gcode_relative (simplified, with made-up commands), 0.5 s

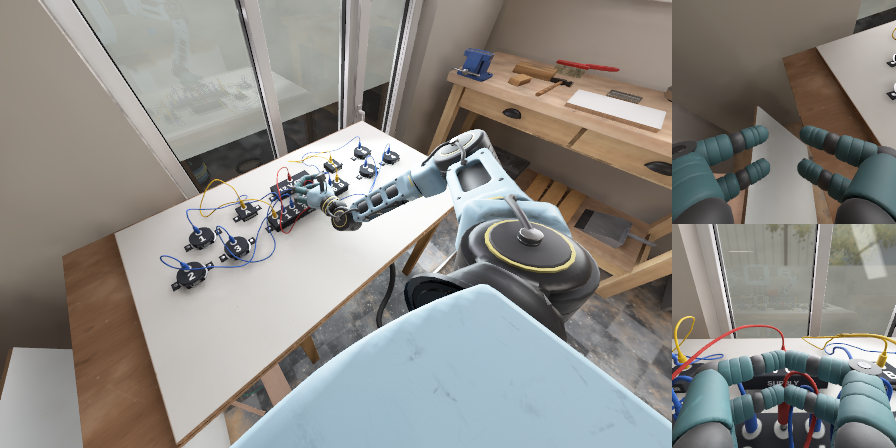R 604 -320 100, 100 0 -5, 0 -100 0, 0, tips 19 -3 108, 19 6 108, -19 6 106, -19 -6 107. L 458 394 182, 78 0 -62, -18 -96 -23, 26, tips 19 21 109, 19 -21 109, -19 -21 109, -19 21 109. Base. Head -40 52. Camera 107 -47 587, 47 -40 -79, -64 -77 0

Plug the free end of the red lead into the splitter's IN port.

T1 G91 G1 X-9.7 Y0.2 Z0.4
T1 M100 (index) 0.0 -1.1 0.0
T2 G91 G1 X0.7 Y-0.2 Z-0.3 A0.0 B0.0 C0.0 S26.2
